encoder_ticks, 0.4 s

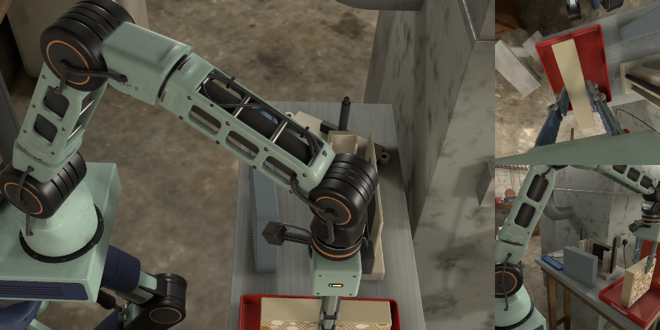R joints 22 21 -3 90 1 68 -25, 491 -205 161, 1 -1 -100, 0 100 -1, 37. Torso joints 239. Base. Camera 400 -698 1032, -3 67 -74, 100 4 0
2297,2289,2019,3074,2058,2822,1766,37,239,0,0,2048

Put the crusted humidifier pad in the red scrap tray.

2298,2291,2019,3082,2059,2810,1765,0,239,0,0,2048
